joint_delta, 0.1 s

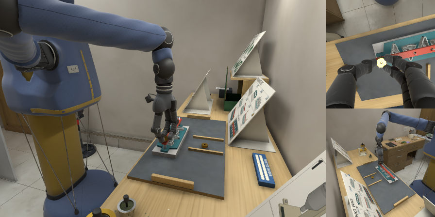R joints 108 42 -110 101 -80 11 74, 781 -276 99, -1 0 -100, 29 96 0, 15, tips 0 -20 177, 15 18 178, -15 17 177. Torso joints 599. Base. Camera 994 -902 428, -31 90 -31, 95 32 -2

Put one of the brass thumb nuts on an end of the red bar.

R508500488503510505720485t500510496i500494498m500493498 B500500500
